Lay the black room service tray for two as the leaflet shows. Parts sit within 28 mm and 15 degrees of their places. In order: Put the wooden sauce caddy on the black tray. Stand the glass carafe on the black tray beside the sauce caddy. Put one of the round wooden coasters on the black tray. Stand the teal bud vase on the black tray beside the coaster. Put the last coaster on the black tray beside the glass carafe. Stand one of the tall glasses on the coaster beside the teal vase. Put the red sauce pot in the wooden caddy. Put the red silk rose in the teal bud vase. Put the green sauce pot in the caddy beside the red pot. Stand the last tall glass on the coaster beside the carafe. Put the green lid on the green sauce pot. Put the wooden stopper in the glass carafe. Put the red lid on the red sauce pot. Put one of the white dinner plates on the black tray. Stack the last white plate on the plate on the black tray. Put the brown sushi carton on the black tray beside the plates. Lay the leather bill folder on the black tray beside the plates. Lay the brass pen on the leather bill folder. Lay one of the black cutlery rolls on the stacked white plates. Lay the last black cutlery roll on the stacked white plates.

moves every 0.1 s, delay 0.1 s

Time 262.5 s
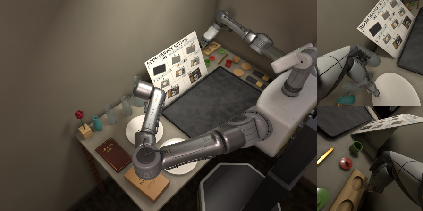C551 R581806629488597519422503437029t513519634i516582636m506547580r489544571e650753565 L480772478500600500517500401103t509510633i525388635m506387635r489387631e488723364

R504499499497519498500
R505500500497519498500
R504499500497519499500
R504498500497520499500
R504499500497520499500
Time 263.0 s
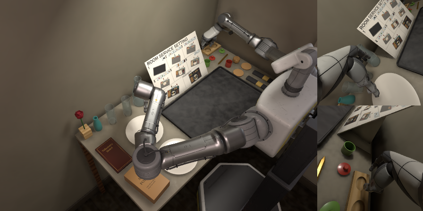C551 R583805630497599516406503467029t513519634i516582636m506547580r489544571e659759563 L480772478500600500517500401103t509510633i525388635m506387635r489387631e488723364

R504499500497520499500
R504499501497520499500
R504499501497520500500
R504499501496519500500
R504499501496519500500
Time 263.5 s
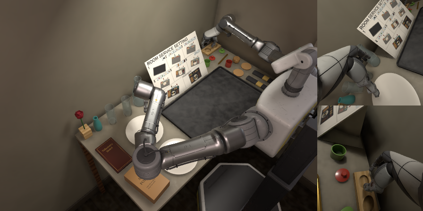C551 R586805630503600509400503502029t513519634i516582636m506547580r489544571e664764561 L480772478500600500517500401103t509510633i525388635m506387635r489387631e488723364

R503499502497519500500
R503499501497520501500
R504499501497520501500
R504499501497520501500
R504500502497519501500
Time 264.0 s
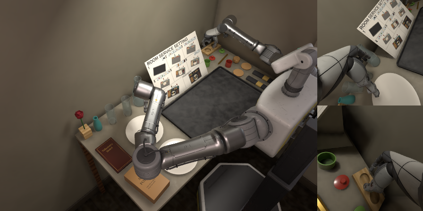C551 R587805631504600501407503537029t513519634i516582636m506547580r489544571e666769558 L480772478500600500517500401103t509510633i525388635m506387635r489387631e488723364

R503499502497519502500
R503499502497520502500
R504499502497520502500
R504499502497520502500
R504499501497519502500
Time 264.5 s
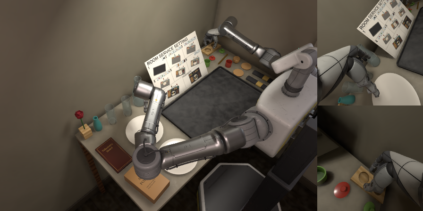C551 R589805632500600494426504567029t513519634i516582636m506547580r489544571e666773556 L480772478500600500517500401103t509510633i525388635m506387635r489387631e488723364

R504499501498519502500
R504499502498520503500
R504500502498520503500
R504500501498519503500
R504499501498519503500 L501499500
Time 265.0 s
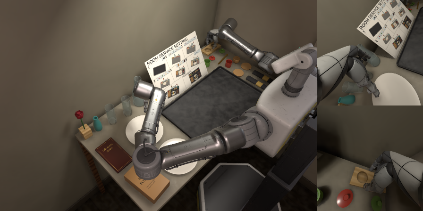C551 R590805634492599491454504589029t513519634i516582636m506547580r489544571e664777553 L480772478500600500517500401103t509510633i525388635m506387635r489387631e488723364

R504499501499520503500e493505496
R503499502499520503500
R504499502499519503500
R504500501499519503500
R504500501500520503500
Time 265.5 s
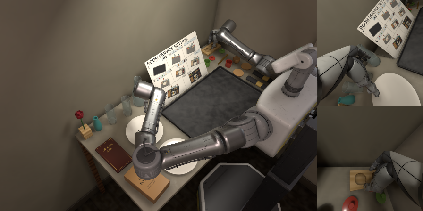C551 R591805635483598493488505599029t513519634i516582636m506547580r489544571e661781550 L480772478500600500517500401103t509510633i525388635m506387635r489387631e488723364

R504499502500520504500
R503499502500520504500
R503499501500519503500
R503500501501519503500
R503500502501520503500
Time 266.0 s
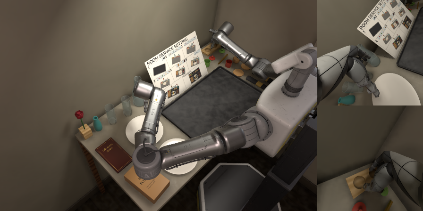C551 R592805636475597501523505597029t513519634i516582636m506547580r489544571e655784547 L480772478500600500517500401103t509510633i525388635m506387635r489387631e488723364

R502500502501520503500
R502499502502520503500
R502499501502519503500 L501499499
R502499501502518503500
R502499502501517503500
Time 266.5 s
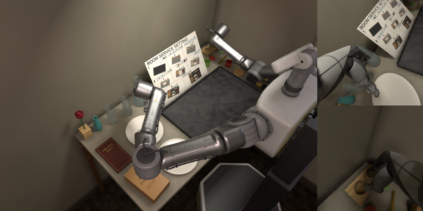C551 R593805638472595513555505583029t513519634i516582636m506547580r489544571e647784544 L480772478500600500517500401103t509510633i525388635m506387635r489387631e488723364

R502499502501515502500
R501499501501513501500e490495501
R501500501502510501500
hold
R501499500500502501500
